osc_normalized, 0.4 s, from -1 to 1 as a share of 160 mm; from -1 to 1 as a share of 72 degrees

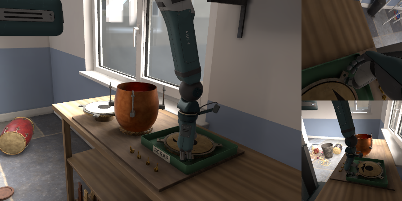R 550 -89 836, 47 34 -82, -70 -43 -57, 22, tips 15 28 124, 24 66 125, 6 64 125. Camera -35 -671 1274, 55 78 -30, 82 -57 4

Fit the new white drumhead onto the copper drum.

[-0.147, -0.109, 0.299, 0.000, 0.002, -0.040, 0.54, 0.000, 0.000, 0.000, 0.000, 0.000, 0.000, 0.000, 0.000, 0.000]
